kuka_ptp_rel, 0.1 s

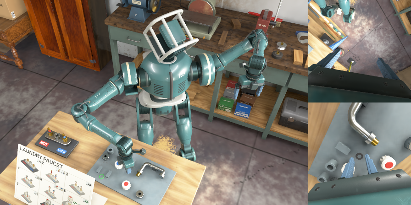R joints 77 59 -83 104 -97 88 -57, 446 -287 36, -1 -1 -100, 98 21 -1, 33. L joints 7 122 20 113 130 -100 30, 310 354 325, 0 0 -100, 0 100 0, 110. Torso joints 373. Base. Camera 1277 -284 1384, -68 12 -72, 17 98 -1

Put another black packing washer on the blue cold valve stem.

R: PTP_REL {A1 -0.42, A2 -0.07, A3 -0.20, A4 -0.19, A5 -0.35, A6 -0.50, A7 -0.07}
